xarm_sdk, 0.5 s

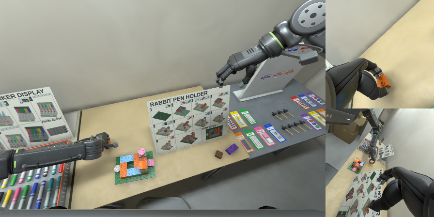R 449 -218 422, 0 0 -100, 6 100 0, 51, tips 13 8 105, 20 71 105, 6 71 105, -8 34 55, -18 33 50. L 411 290 42, 0 0 -100, -94 -35 0, 27, tips 12 -18 104, 20 -57 105, 5 -58 105, -8 -34 49, -18 -34 44. Base. Head 0 52. Camera 129 0 701, 62 0 -79, 0 -100 0
right.set_servo_cartesian([448.8, -218.1, 421.7, 179.8, 0.0, 176.4])
right.set_gripper_position(540)
right.move_thumb(12.8, 7.5, 104.6)
right.move_index(19.6, 71.2, 105.1)
right.move_middle(5.5, 71.5, 105.3)
right.move_ring(-8.4, 33.6, 55.4)
right.move_little(-18.1, 32.6, 49.9)
left.set_servo_cartesian([411.0, 290.4, 42.1, 179.8, 0.3, -69.3])
left.set_gripper_position(282)
left.move_thumb(12.2, -18.2, 104.4)
left.move_index(20.1, -57.4, 105.3)
left.move_middle(5.5, -57.8, 105.3)
left.move_ring(-8.0, -34.1, 48.7)
left.move_little(-17.9, -34.3, 43.5)
base.move(0.0, 0.0, 0.0)
head.move(0.0, 51.6)

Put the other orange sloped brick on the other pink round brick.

right.set_servo_cartesian([448.5, -218.1, 421.9, 179.8, 0.0, 176.4])
right.set_gripper_position(543)
right.move_thumb(13.0, 7.7, 104.6)
right.move_index(20.4, 71.8, 105.4)
right.move_middle(5.5, 71.3, 105.2)
right.move_ring(-8.4, 33.6, 55.6)
right.move_little(-17.5, 32.8, 49.1)
left.set_servo_cartesian([399.7, 254.9, 82.3, 179.9, 0.0, -109.3])
left.set_gripper_position(114)
left.move_thumb(16.2, -50.1, 92.4)
left.move_index(17.8, -41.2, 100.1)
left.move_middle(4.1, -42.5, 99.2)
left.move_ring(-9.0, -35.5, 47.2)
left.move_little(-17.7, -34.4, 43.2)
head.move(0.2, 51.7)
